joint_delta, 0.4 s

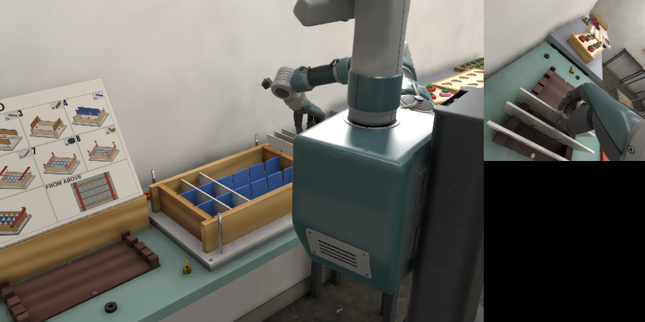R joints 103 62 -123 70 68 -83 112, 539 -564 58, 0 1 -100, -17 -98 -1, 12, tips 15 33 125, 23 60 125, 6 61 125, -10 40 66, -21 39 59. Torso joints 647. Base. Camera -253 630 660, 60 -67 -43, -76 -65 -3

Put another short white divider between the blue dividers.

R481497502496498514509501t500500500i500500500m499500500r500500500l500500500 B500500500
